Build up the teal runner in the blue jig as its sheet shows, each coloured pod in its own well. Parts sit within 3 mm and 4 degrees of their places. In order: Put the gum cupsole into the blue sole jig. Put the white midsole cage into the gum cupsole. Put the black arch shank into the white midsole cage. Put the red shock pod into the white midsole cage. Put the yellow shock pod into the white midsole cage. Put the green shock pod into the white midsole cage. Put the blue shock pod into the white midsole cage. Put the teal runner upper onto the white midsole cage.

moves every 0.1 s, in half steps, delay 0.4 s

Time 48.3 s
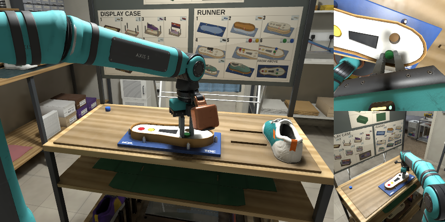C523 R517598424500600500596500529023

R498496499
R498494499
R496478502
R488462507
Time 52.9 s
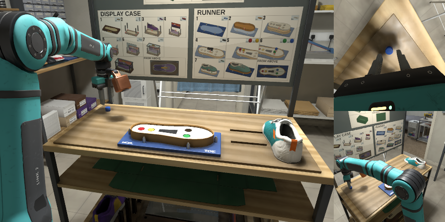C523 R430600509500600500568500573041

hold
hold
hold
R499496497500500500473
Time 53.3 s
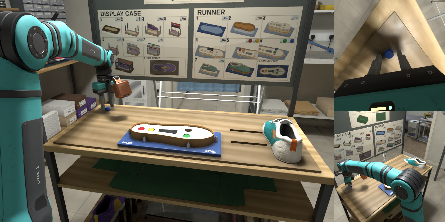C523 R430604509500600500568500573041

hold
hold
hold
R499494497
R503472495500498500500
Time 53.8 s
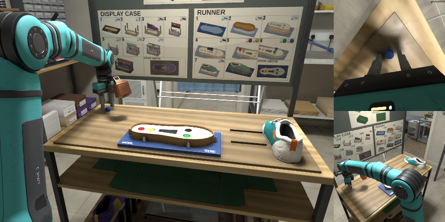C523 R430604509500600500568500573024

R512444489500494500500
R539418466500484500500
R571408439500470500500
R601418415500456500500
R617436402501448498500
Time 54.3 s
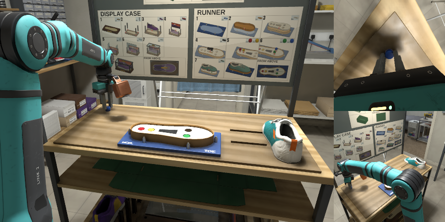C523 R430602509500600500568500573023

R626456394499442497500
R630470389499440497500
R634480387499440497500
R634486387499440497500
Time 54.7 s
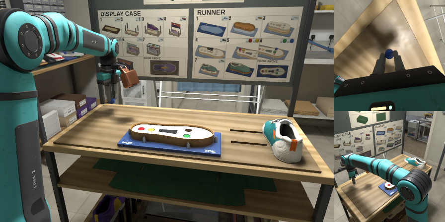C523 R442589499499600500554500584023

R634492387499440497500
R634496387499440497500
R635500385499440497500
R635502385499438497500
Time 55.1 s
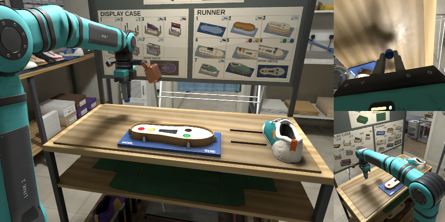C523 R463584481499600501523500597023

R635506385499438497500
R634510387498440499500
R633514388498446499500
R628520392498454499500
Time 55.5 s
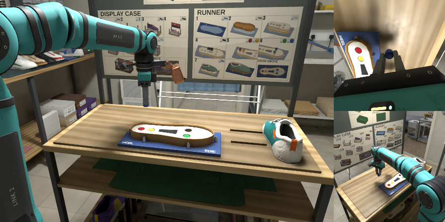C523 R485583463499600501489499599023

R606530411499468497500
R577536433499482497500
R543530459
hold
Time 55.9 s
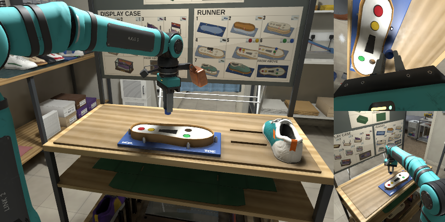C523 R507585445499600500457499590023

hold
hold
hold
R501512498
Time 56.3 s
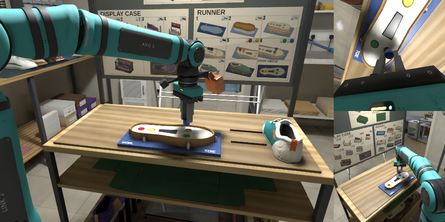C523 R519590435500600500448500585023

R501524498
R501534498
R499536497
R498524496
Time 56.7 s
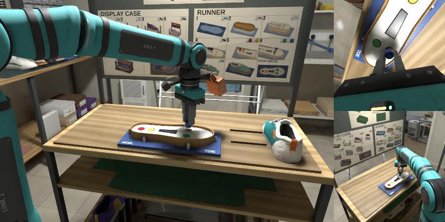C523 R519591434500600500447500585023

R499516497
hold
hold
hold
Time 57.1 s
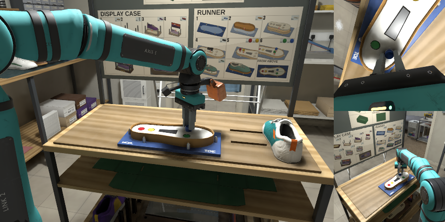C523 R520597434500600500447500585023

R499496497500498500510
R499496497500498500507
R498494499
R498478499
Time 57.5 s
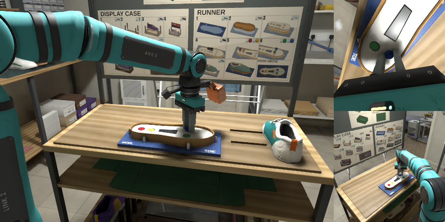C523 R520598434500600500447500585023

R501454498
R509420497500494500500
R525394495500486500500
R554382490500474500500
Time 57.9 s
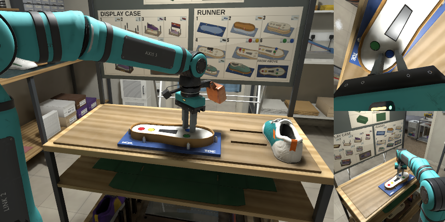C523 R520597434500600500447500585030

R584386485500464500500
R615404482500458500500
R634426478500456500500
R648450477500456500500
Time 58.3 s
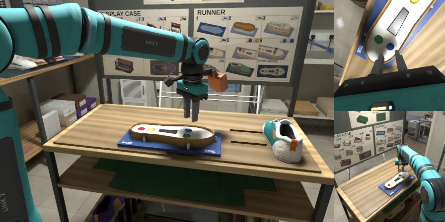C523 R523582434500600500441500581030

R655468475500456500500
R660484475500456500500
R661494473499456497500
R661502473499456497500
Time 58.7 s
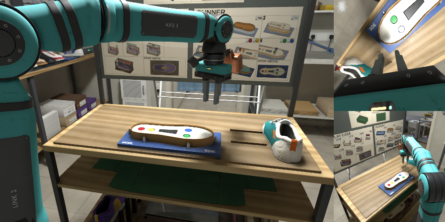C523 R544569431500600500424500565030

R660506475499458497500
R657514476500460500500
R647522476500466500500
R616532480500476500500
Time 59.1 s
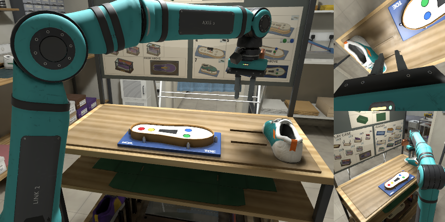C523 R570567427500600500410500543030

R581538486
R544528491
R520514494
hold
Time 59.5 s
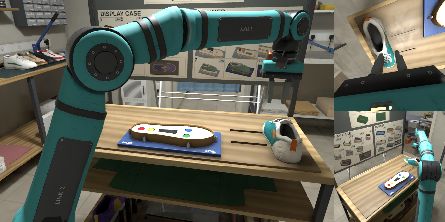C523 R594571424499600500403499525030

hold
hold
R498508499500500500540
R498520499500500500540
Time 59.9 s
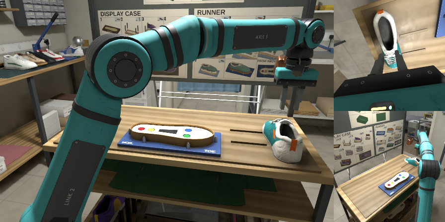C523 R600575423500600500403500522030

R498528499500500500540
R498530499500500500540
R498530499501500498536
R497532498
R497532498
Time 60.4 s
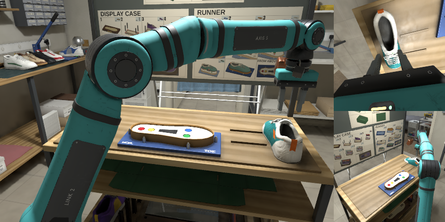C523 R600577423500600500403500522067

R498532499500500500500
R499544497
R499556497
R499572497
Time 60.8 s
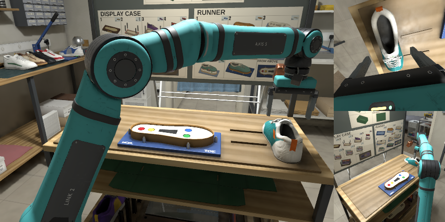C523 R600582423500600500403500522110

R498580499
R498572499
R497554498
R497530498
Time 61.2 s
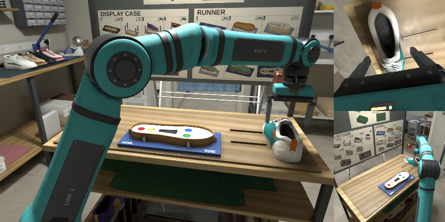C523 R600590423500600500403500522110

hold
hold
hold
hold
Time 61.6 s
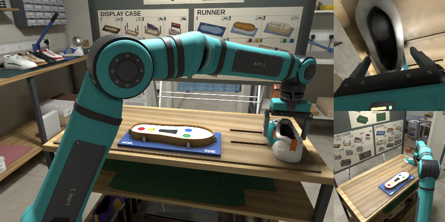C523 R600602423500600500403500522110

R499496497500500500460
R499496497500500500460
R499498497500500500460
R498498499500500500466
hold
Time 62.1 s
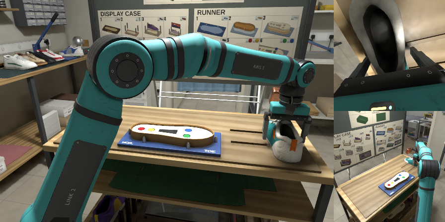C523 R600603423500600500403500522110

hold
hold
hold
R497484498
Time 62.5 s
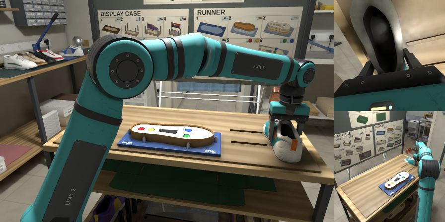C523 R600603423500600500403500522069

R494460498501502498500
R476430501501512498500
R446406503501528498493
R412402507500544500500
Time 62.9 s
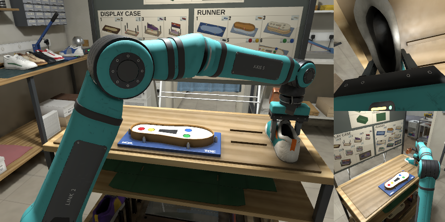C523 R600603423499600500403500522060

R382414509500558500500
R362434510502566501500
R349452512502570501500
R344466513502572501500
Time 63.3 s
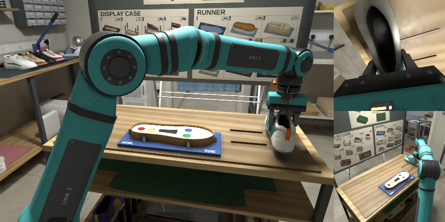C523 R593591424500600500406500535059

R340476515500572500500
R338484514500572500500
R338490514500572500500
R339496512502574501500
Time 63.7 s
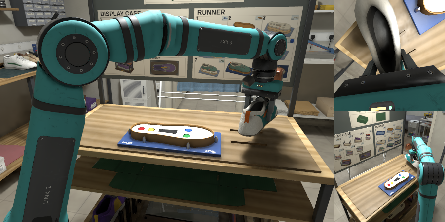C523 R570582426500600500426500568059

R339498512502574501500
R339502512502574501500
R339504512500572500500
R341510513500568500500
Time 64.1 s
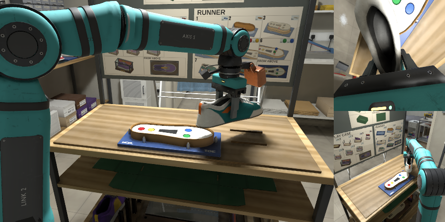C523 R544581429500600500460500592059

R345516514500560500500
R365524513500546500500
R397530507502528501500
R435530505
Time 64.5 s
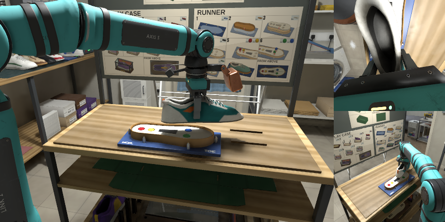C523 R517582432500600500501500600059

R466520501
hold
hold
hold
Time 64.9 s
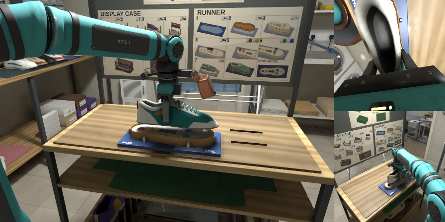C523 R499587433500600500522500598059

hold
R499506497
R499516497
R498524496
R497526498
